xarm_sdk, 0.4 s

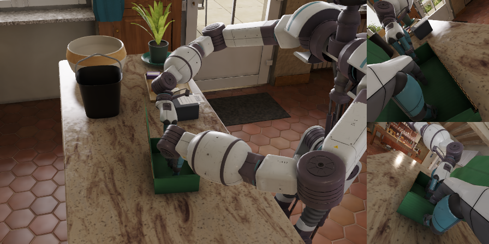R 608 -126 43, 9 33 -94, 22 91 34, 0, tips 23 50 149, 28 73 154, 8 56 80. L 634 22 23, 1 0 -100, 17 98 0, 39, tips 21 -17 153, 21 -98 154, 9 -55 93. Base. Camera 947 1042 938, -27 -79 -55, -95 30 3
right.set_servo_cartesian([608.5, -125.7, 43.0, 159.8, 0.3, 166.5])
right.set_gripper_position(0)
right.move_thumb(22.6, 50.4, 149.2)
right.move_index(27.6, 72.7, 154.4)
right.move_middle(8.5, 56.4, 80.3)
left.set_servo_cartesian([633.7, 22.5, 22.7, -179.9, 0.8, 170.0])
left.set_gripper_position(279)
left.move_thumb(21.0, -16.9, 153.0)
left.move_index(20.9, -98.1, 154.1)
left.move_middle(8.9, -54.5, 93.1)
base.move(0.0, 0.0, 0.0)

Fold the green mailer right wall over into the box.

right.set_servo_cartesian([610.5, -121.9, 23.8, 160.4, -0.6, 166.8])
right.move_thumb(23.9, 57.4, 147.2)
right.move_index(28.1, 62.5, 151.3)
right.move_middle(8.4, 55.7, 80.0)
left.set_servo_cartesian([634.4, 24.2, 5.0, -180.3, 0.2, 170.0])
left.set_gripper_position(268)
left.move_thumb(25.0, -20.9, 154.0)
left.move_index(20.2, -101.6, 154.5)
left.move_middle(8.9, -54.5, 93.2)
base.move(-0.1, 0.0, 0.0)
